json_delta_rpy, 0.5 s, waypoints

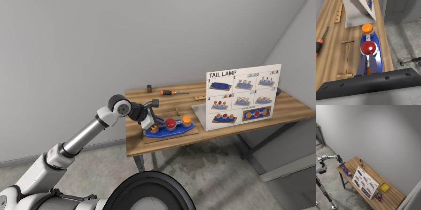R 565 -84 93, 11 -69 -71, -99 -15 0, 8. Base. Camera 250 -13 534, 69 -11 -71, -16 -99 0

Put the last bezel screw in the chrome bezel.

{"arm": {"position": {"x": 0.0, "y": 0.0, "z": -6.0}, "grip": 0.00}, "base": {"forward": 0.0, "left": -0.1, "turn_left": 0.0}}
